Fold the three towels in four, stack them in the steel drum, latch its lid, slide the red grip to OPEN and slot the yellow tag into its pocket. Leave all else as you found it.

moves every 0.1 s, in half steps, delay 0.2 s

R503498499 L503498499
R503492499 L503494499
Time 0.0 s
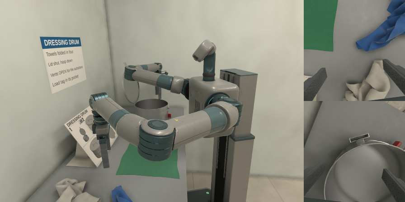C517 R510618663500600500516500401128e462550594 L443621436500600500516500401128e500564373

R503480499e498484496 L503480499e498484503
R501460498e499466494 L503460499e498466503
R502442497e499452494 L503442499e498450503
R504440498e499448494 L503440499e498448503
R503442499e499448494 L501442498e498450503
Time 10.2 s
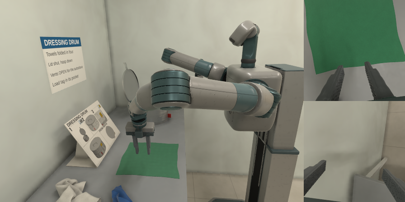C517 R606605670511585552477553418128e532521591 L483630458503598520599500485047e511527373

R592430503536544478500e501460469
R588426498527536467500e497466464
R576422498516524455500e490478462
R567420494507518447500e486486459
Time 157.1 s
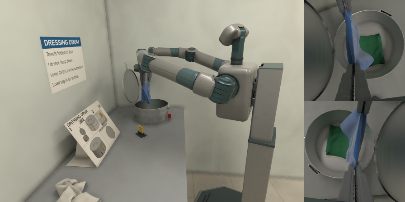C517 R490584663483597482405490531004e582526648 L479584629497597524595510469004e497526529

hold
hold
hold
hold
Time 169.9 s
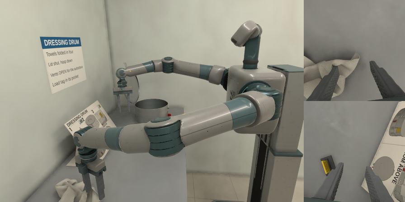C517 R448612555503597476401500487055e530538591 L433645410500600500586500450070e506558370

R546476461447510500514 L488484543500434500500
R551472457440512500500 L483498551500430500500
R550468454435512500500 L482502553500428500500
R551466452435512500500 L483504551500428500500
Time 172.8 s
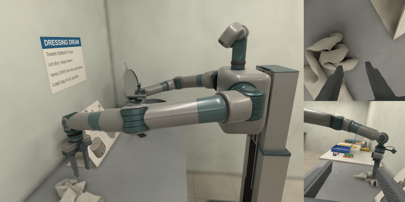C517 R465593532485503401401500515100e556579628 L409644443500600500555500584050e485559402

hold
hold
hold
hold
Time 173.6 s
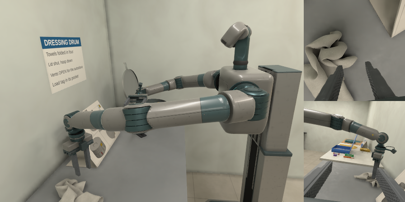C517 R466592532485503401401500515100e556579628 L411642442500600500555500584050e486559403

hold
L508532506496492502486
L514566512494486506500
L516588516492486504500
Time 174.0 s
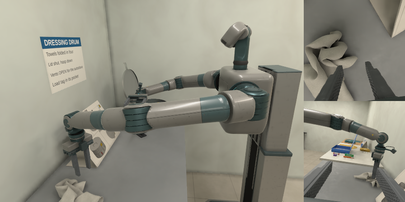C517 R466592532485503401401500515100e556579628 L410643442500600500555500584050e486559403

L512582511495488504500
L508568506
L506554502
L506536499
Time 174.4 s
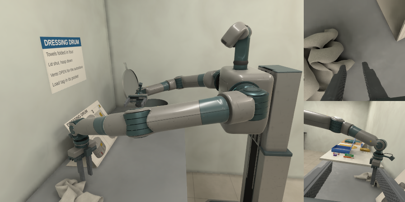C517 R466592532485504401401500515100e556579628 L412656445498600496548504588036e486567406

L504520498
hold
hold
hold
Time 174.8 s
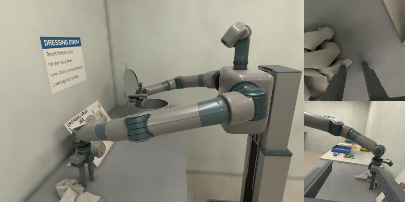C517 R466592532485504401401500515100e556579628 L412662445498600496547504588036e486569407

L496494499
L491488503497500501500
L487494506
L489504505
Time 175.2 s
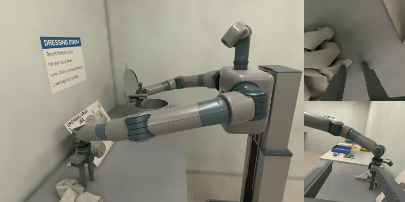C517 R466592532485503401401500515100e556579628 L412662445498600496547504588036e486570409

L494508501
hold
L501504498
hold
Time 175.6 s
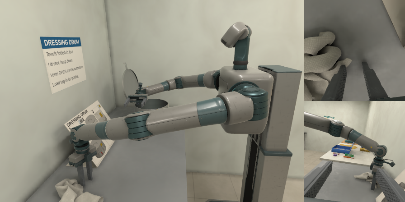C517 R466592532485503401401500515100e556579628 L410662446498600495547505588036e486571413

hold
L516504513
L527498525
L530480527
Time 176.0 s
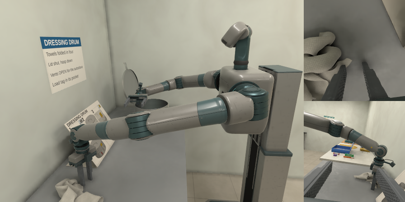C517 R466592532485503401401500515100e556579628 L410662446497600495547505588035e486571412

L521462519
L496450509
L479456510
L480472508
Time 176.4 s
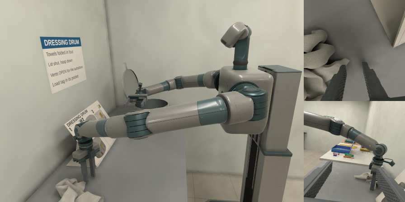C517 R466592532485503401401500515100e556579628 L413659450497600495547506588036e485568410

L488486507
hold
hold
hold
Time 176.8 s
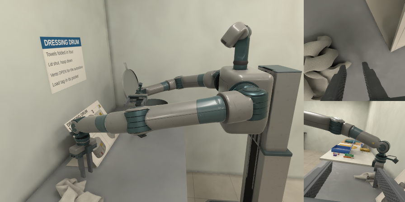C517 R466592532485503401401500515100e556579628 L410654451497600495547505588036e485566414

hold
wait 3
L505498496
hold
hold
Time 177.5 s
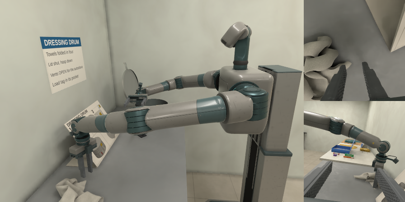C517 R466592532485503401401500515100e556579628 L410654451497600495547505588036e485566414

hold
L498516492
L493534486
L494546487
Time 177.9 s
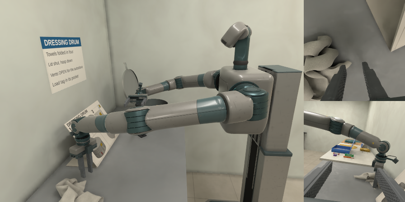C517 R466592532485503401401500515100e556579628 L410654451497600495547505588036e485566414

L497544491
L502530494
hold
hold
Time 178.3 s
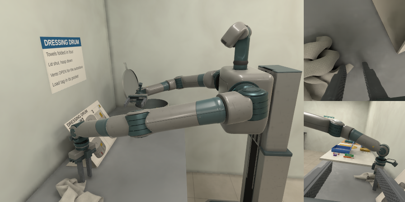C517 R466592532485504401401500515100e556579628 L408662449498600495547505588036e486572418

hold
hold
L505504496500500500464
hold
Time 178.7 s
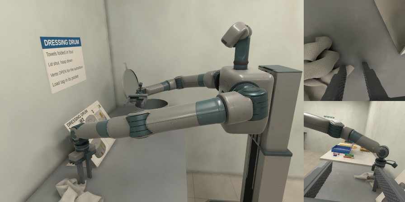C517 R466592532485503401401500515100e556579628 L408662449497600496547505588036e486572418

hold
L506506499
hold
hold
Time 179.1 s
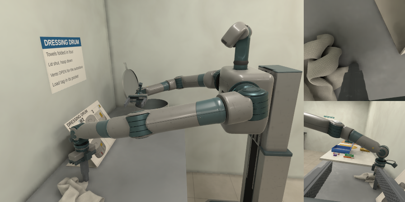C517 R466592532485503401401500515100e556579628 L408662449497600495547506588000e486572418

hold
hold
L506490499
L506474499
L506460499
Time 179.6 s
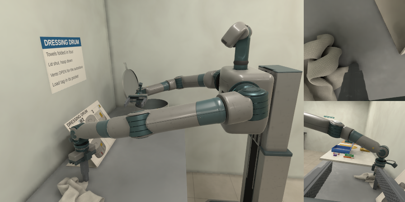C517 R466592532485503401401500515100e556579628 L408662449497600495547506588000e486572418

L504452498
L505464496
hold
hold
